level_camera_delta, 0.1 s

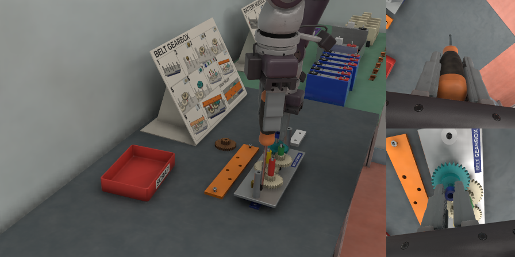R 231 576 1062, -1 100 0, 90 1 -44, 14. L 136 360 713, 1 100 0, 10 0 -100, 30. Base. Camera 1541, 1 47 88, 100 -2 0

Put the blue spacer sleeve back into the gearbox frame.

R501506500500500500486 L500500500500500500491 B500500500
